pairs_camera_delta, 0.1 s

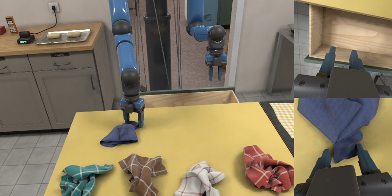R -58 112 1188, 5 87 48, -92 -15 36, 59. L 343 -101 1326, 7 90 42, -100 6 5, 34. Base. Camera 1547, -7 -84 -54

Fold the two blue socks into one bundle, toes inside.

R: position x=+0 y=+0 z=+0 grip=-4 | L: position x=+0 y=+0 z=+0
